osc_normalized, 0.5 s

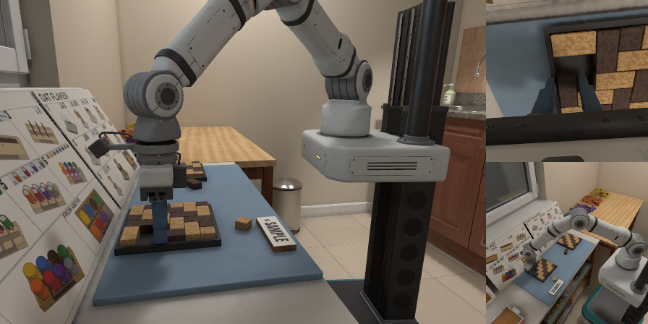R 537 444 41, 0 0 -100, 14 -99 0, 31. Camera 432 945 278, -6 -97 -23, -100 6 1

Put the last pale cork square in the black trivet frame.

[-0.100, -0.046, 0.183, 0.000, 0.000, -0.146, 0.43]
